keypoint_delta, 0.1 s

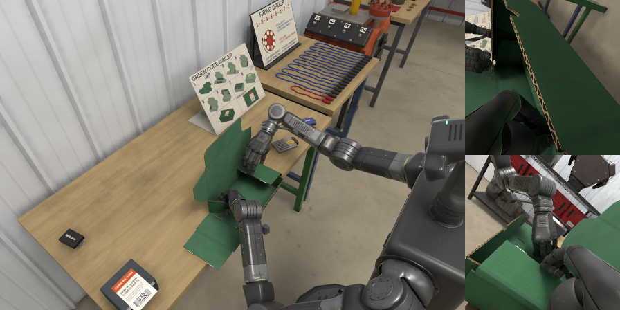R 93 906 837, -19 94 -27, -51 -33 -80, 74, tips 15 1 124, 21 90 125, 4 90 125, -13 91 122, -27 92 108. L -34 971 678, -64 75 15, -34 -10 -94, 0, tips 16 -39 124, 22 -52 126, 4 -48 124, -11 -45 121, -27 -48 109. Base. Camera 1796, 0 71 71, 100 0 0

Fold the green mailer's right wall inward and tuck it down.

R500501501498498496502501503t500502500i500500500m500500500r500500500l500500500 L501502501500500500500500500t503462479i496525487m501508496r500502499l500500499 B500500500
